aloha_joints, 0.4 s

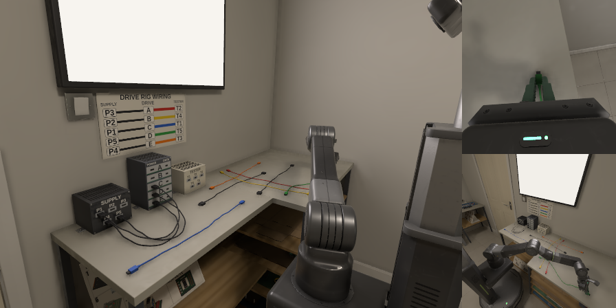R joints 68 74 20 -15 59 32, 281 -838 18, -4 -50 -87, -100 8 0, 13. Torso joints 330. Base. Camera -85 652 459, 56 -79 -25, -81 -59 2
[1.181, 1.299, 0.351, -0.269, 1.030, 0.553, 0.12, 0.330, 0.000, 0.000, 0.000]

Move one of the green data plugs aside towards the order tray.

[1.181, 1.299, 0.352, -0.269, 1.031, 0.553, 0.26, 0.330, 0.000, 0.000, 0.000]
